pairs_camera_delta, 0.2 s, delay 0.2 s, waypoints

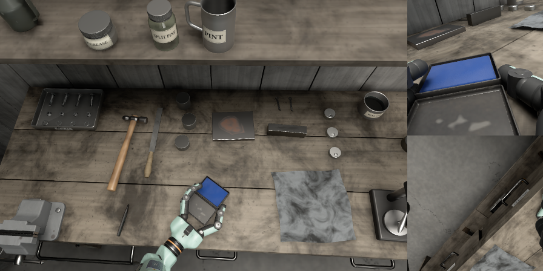R 50 437 592, 5 43 90, -53 -75 39, 152, tips 0 -92 177, 15 90 178, -15 90 178. L 29 229 1005, 63 -62 46, 76 62 -21, 89, tips 0 38 179, 15 -66 178, -15 -80 176. Camera 1022, -5 -43 -90

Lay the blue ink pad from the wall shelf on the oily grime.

R: position x=+0 y=+0 z=+1 | L: position x=-1 y=+0 z=+0 rotation rx=-0.1 ry=-0.4 rz=+0.1 grip=-14 thumb thumb_x=+0 thumb_y=-8 thumb_z=-3 index index_x=+0 index_y=+0 index_z=+0 middle middle_x=+0 middle_y=+35 middle_z=+3
